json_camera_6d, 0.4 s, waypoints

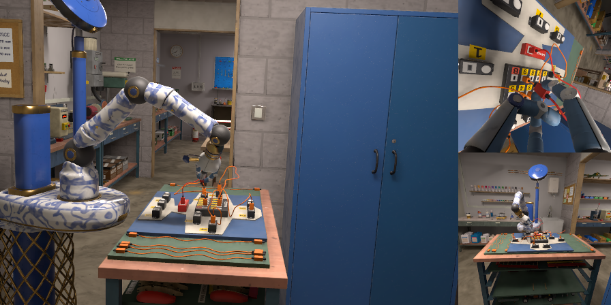R -104 105 1723, -29 66 70, 33 -62 71, 28, tips 0 28 102, 15 14 151, -14 11 151. Base. Camera 555, 4 -99 -15
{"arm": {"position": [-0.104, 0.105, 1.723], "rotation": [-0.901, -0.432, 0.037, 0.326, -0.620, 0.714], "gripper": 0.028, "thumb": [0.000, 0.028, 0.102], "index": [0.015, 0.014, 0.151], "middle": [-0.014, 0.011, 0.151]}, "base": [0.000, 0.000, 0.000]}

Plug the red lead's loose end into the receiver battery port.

{"arm": {"position": [-0.095, 0.169, 1.747], "rotation": [-0.950, -0.310, -0.035, 0.211, -0.721, 0.660], "gripper": 0.013, "thumb": [0.000, 0.028, 0.101], "index": [0.001, 0.011, 0.146], "middle": [0.001, 0.010, 0.145]}, "base": [0.000, 0.000, 0.000]}
